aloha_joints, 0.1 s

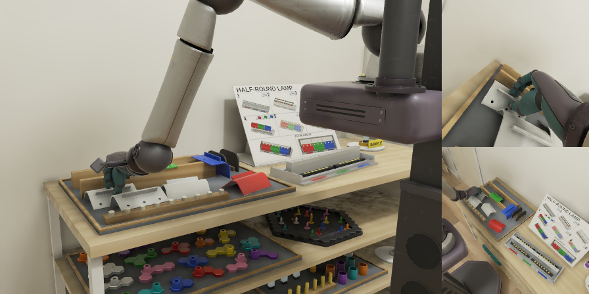R joints -67 79 -9 80 -105 50 161, 500 434 47, 49 2 -87, 87 3 49, 15, tips 15 32 125, 24 61 126, 7 62 125, -10 40 66, -22 38 59. Torso joints 770. Base. Camera -451 732 369, 82 -53 -22, -54 -84 1
[-1.161, 1.373, -0.165, 1.392, -1.833, 0.872, 2.804, 0.15, 0.015, 0.032, 0.125, 0.024, 0.061, 0.126, 0.007, 0.062, 0.125, -0.010, 0.040, 0.066, -0.022, 0.038, 0.059, 0.770, 0.000, 0.000, 0.000]

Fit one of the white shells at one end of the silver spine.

[-1.161, 1.374, -0.165, 1.391, -1.834, 0.872, 2.805, 0.13, 0.015, 0.035, 0.125, 0.024, 0.058, 0.126, 0.007, 0.059, 0.125, -0.010, 0.040, 0.065, -0.021, 0.038, 0.059, 0.770, 0.000, 0.000, 0.000]
